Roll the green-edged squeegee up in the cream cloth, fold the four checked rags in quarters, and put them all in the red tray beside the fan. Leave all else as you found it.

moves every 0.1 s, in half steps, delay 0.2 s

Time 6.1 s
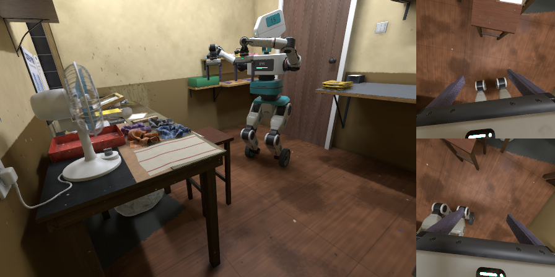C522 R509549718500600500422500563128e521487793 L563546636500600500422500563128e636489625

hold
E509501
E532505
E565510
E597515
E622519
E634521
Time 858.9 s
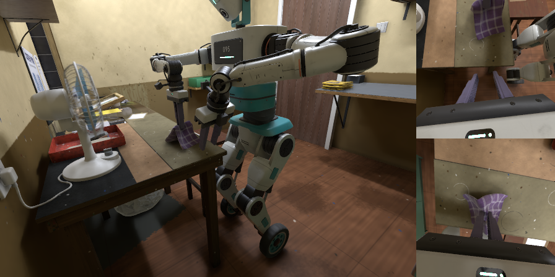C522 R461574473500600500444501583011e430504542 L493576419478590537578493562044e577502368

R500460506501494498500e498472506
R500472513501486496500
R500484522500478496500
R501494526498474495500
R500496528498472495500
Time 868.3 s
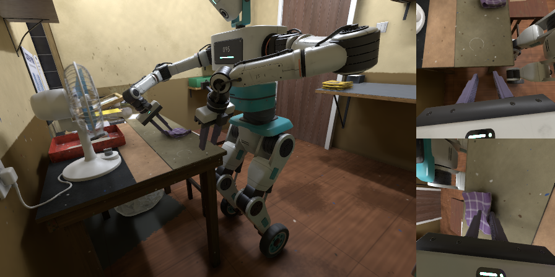C522 R440591501548582530431557456025e432517549 L493576419478590537578493562044e577502368

R481492488498500506500
R479488488495500509500
R477484487491500512500
R475478488489500517500
R476472491487500523500
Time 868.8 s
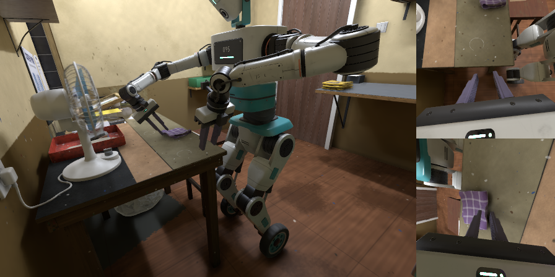C522 R434588498544585528428552454025e431514547 L493576419479590537578493562044e577502368

R479470494484500524500
R483474500483496523500
R488478504483492523500
R491480507483490521500
R493482508483490521500
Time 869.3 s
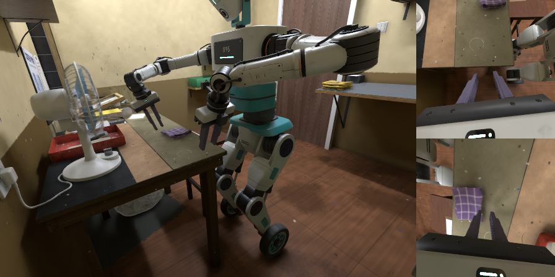C522 R429581496524596515420529447025e431508557 L493576419478590537578493562044e577502368

R491482507483490521500e510480553
R493482506486492520500
R496486505490494515500
R497492501495496509500
hold
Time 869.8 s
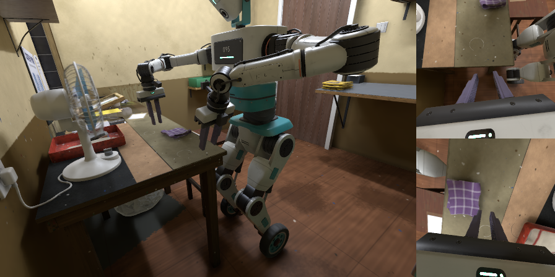C522 R427576498503600502422503437025e433504570 L493576419478590537578493562044e577502368

hold
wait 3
R501500503
R501502503
hold
hold
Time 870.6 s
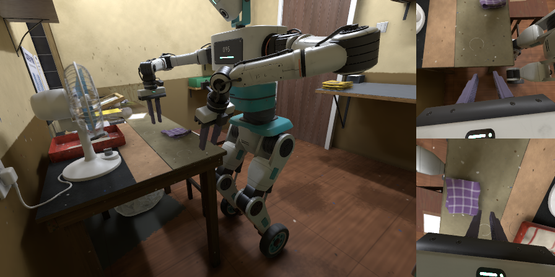C522 R426575498500600501423501437025e434503572 L493576419478590537578493562044e577502368

hold
R499500504494498504507 L497500507
R498502506488496508500 L491500518
R496502509484494513500 L485500529499502502500
R496504509480492518500 L481500533
